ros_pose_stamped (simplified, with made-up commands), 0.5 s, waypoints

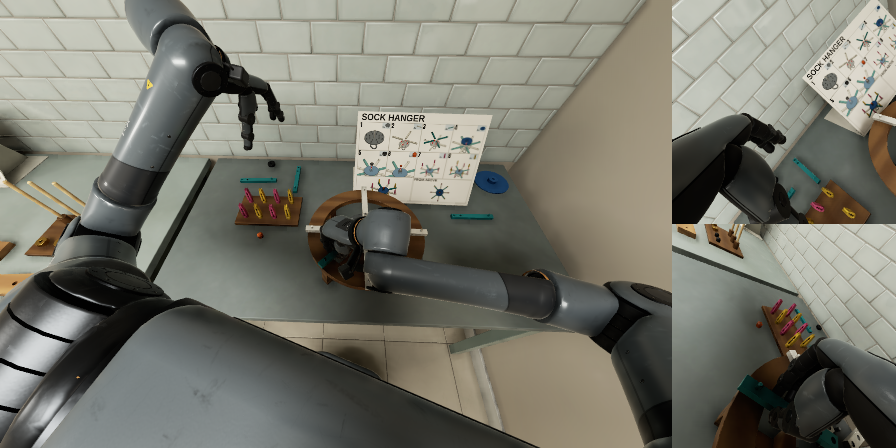R 380 125 940, 0 3 -100, 47 88 3, 11, tips 16 31 124, 25 59 125, 6 60 124, -13 42 56. L 499 339 1158, 1 0 -100, -100 1 -1, 96, tips 17 13 122, 29 -106 123, 6 -107 125, -13 -40 67. Base. Camera 119 25 1445, 55 20 -81, 35 -94 0
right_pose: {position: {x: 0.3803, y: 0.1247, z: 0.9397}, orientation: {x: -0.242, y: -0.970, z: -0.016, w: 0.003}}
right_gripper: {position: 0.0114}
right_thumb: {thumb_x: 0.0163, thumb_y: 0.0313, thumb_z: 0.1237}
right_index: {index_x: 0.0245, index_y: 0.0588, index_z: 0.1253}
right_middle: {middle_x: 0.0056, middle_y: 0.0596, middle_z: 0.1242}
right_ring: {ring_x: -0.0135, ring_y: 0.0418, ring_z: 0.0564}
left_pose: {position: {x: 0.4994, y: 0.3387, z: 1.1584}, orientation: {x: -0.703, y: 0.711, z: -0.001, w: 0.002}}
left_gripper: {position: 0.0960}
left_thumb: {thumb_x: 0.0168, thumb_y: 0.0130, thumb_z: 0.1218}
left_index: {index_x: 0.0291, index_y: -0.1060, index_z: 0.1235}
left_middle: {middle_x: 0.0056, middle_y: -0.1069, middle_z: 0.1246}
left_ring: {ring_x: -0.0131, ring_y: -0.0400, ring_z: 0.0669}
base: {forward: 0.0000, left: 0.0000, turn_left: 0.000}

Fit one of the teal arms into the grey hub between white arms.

right_pose: {position: {x: 0.3804, y: 0.1251, z: 0.9259}, orientation: {x: -0.239, y: -0.971, z: -0.021, w: -0.003}}
right_gripper: {position: 0.0000}
right_thumb: {thumb_x: 0.0181, thumb_y: 0.0431, thumb_z: 0.1206}
right_index: {index_x: 0.0236, index_y: 0.0518, index_z: 0.1231}
right_middle: {middle_x: 0.0056, middle_y: 0.0553, middle_z: 0.1223}
right_ring: {ring_x: -0.0133, ring_y: 0.0419, ring_z: 0.0563}
left_pose: {position: {x: 0.4993, y: 0.3385, z: 1.1585}, orientation: {x: -0.703, y: 0.711, z: -0.002, w: 0.000}}
left_thumb: {thumb_x: 0.0168, thumb_y: 0.0126, thumb_z: 0.1220}
left_index: {index_x: 0.0291, index_y: -0.1059, index_z: 0.1235}
left_ring: {ring_x: -0.0130, ring_y: -0.0401, ring_z: 0.0673}
